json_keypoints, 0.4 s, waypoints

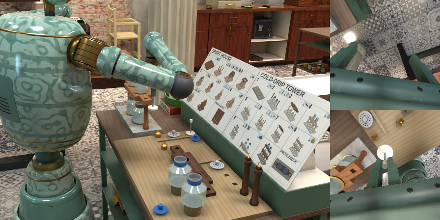R 390 -210 1002, 0 0 -100, -76 -65 0, 12. L 375 397 1064, 0 0 -100, -43 90 0, 110. Base. Camera -686 -1237 1520, 69 62 -37, 67 -74 2
{"right": {"points": [390.4, -209.8, 1122.0, 402.3, -199.3, 1001.9, 378.1, -220.1, 1002.0]}, "left": {"points": [374.8, 396.9, 1184.0, 347.2, 455.8, 1064.0, 402.7, 338.2, 1064.0]}, "base": [0.0, 0.0, 0.000]}

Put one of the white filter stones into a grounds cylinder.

{"right": {"points": [455.2, -91.0, 1181.6, 464.4, -80.4, 1061.6, 446.1, -102.2, 1061.7]}, "left": {"points": [374.9, 397.4, 1183.8, 347.3, 456.1, 1063.7, 402.7, 338.5, 1063.9]}, "base": [-0.1, -0.1, -0.001]}
